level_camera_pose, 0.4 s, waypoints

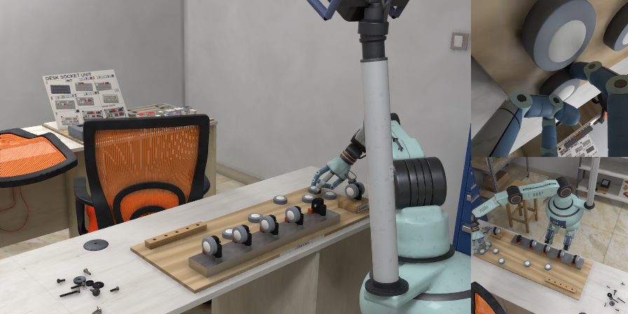R 327 730 1912, -60 80 1, -80 -60 0, 47, tips 0 24 112, 31 17 148, -31 16 148. Base. Camera 748, 0 30 95, 100 -2 0
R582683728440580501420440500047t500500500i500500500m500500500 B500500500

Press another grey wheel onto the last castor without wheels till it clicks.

R582683728440580501420440500030t500500502i484492498m516495498
